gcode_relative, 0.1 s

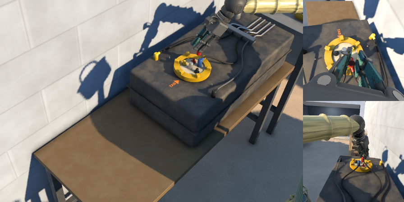R 716 -428 327, 46 34 -82, 60 -80 0, 19. Base. Camera 503 867 1349, 20 -65 -73, -94 -35 5

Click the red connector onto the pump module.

G91 G1 X5.8 Y3.6 Z-4.8 A0.0 B0.0 C0.0 S0.0
